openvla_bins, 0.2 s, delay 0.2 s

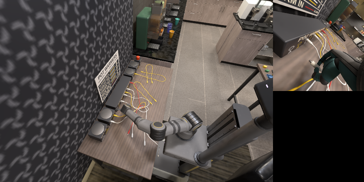R -85 176 1147, -13 62 78, 31 -72 62, 1, tips 15 28 91, 15 47 92, 6 38 52. Base. Camera 1850, 3 -65 -76

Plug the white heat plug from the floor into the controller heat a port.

128 128 128 128 128 128 0 128 128 128 128 128 128 128 128 128 128 128 128
